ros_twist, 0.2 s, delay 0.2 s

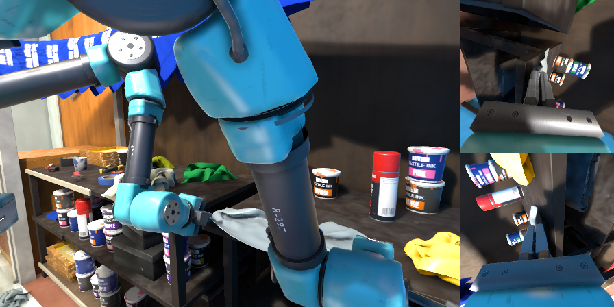R 828 -250 735, 80 51 -32, -28 -17 -95, 2. L 608 91 732, 69 59 -41, 36 22 91, 2. Camera 437 -517 999, 38 91 -14, 92 -39 -2

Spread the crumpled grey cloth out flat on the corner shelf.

right_twist: {linear: {x: 0.110, y: 0.059, z: 0.174}, angular: {x: -0.04, y: 0.03, z: -0.05}}
right_gripper: {position: 0.000}
left_twist: {linear: {x: 0.119, y: 0.066, z: 0.173}, angular: {x: -0.21, y: 0.23, z: -0.03}}
left_gripper: {position: 0.000}
